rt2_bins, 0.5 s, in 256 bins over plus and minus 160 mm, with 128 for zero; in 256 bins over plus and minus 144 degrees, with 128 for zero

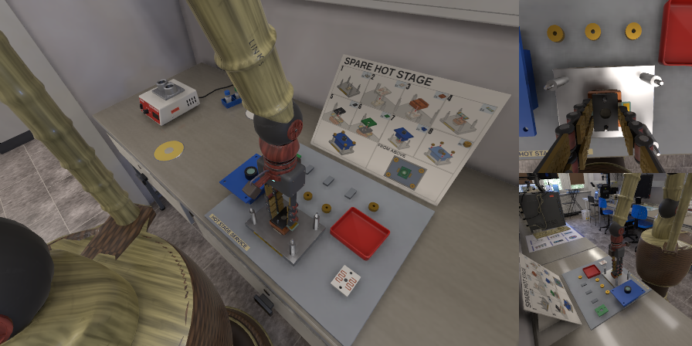R 249 344 83, 0 0 -100, 87 -50 0, 35. Base. Camera 335 0 615, -25 64 -73, 96 25 -10

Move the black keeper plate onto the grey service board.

0 130 131 150 128 128 128 197 128 128 128
